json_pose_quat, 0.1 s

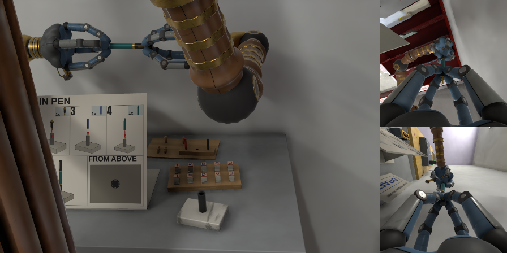R 654 -56 361, -10 99 5, 70 4 71, 9, tips 0 -15 178, 13 0 178, 0 13 179, -15 0 178. L 642 70 366, 10 -100 0, 91 9 -41, 7, tips 0 12 179, 15 -1 179, 0 -14 179, -12 -1 179. Base. Camera -423 -435 674, 86 23 -45, 22 -97 -7
{"right": {"position": [0.654, -0.056, 0.361], "rotation": [0.307, -0.227, -0.652, -0.655], "gripper": 0.009, "thumb": [0.000, -0.015, 0.178], "index": [0.013, 0.000, 0.178], "middle": [0.000, 0.013, 0.179], "ring": [-0.015, 0.000, 0.178]}, "left": {"position": [0.642, 0.070, 0.366], "rotation": [0.413, 0.356, 0.613, -0.573], "gripper": 0.007, "thumb": [0.000, 0.012, 0.179], "index": [0.015, -0.001, 0.179], "middle": [0.000, -0.014, 0.179], "ring": [-0.012, -0.001, 0.179]}, "base": [0.000, 0.000, 0.000]}

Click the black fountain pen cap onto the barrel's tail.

{"right": {"position": [0.655, -0.058, 0.361], "rotation": [0.307, -0.228, -0.651, -0.656], "gripper": 0.000, "thumb": [0.000, -0.001, 0.170], "index": [-0.007, 0.001, 0.165], "middle": [-0.001, -0.009, 0.165], "ring": [0.006, -0.001, 0.165]}, "left": {"position": [0.642, 0.072, 0.366], "rotation": [0.413, 0.356, 0.613, -0.572], "gripper": 0.008, "middle": [0.000, -0.015, 0.179]}}
